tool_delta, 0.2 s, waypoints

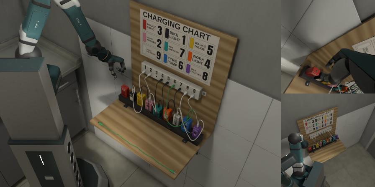R -121 947 1196, 13 98 -17, 80 0 59, 15, tips 15 26 124, 15 67 126, 7 44 74. Base. Camera 1989, 0 67 74, 100 0 0

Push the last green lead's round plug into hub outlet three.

R500500500500500500499t500500500i500500500m500500500 B500500501
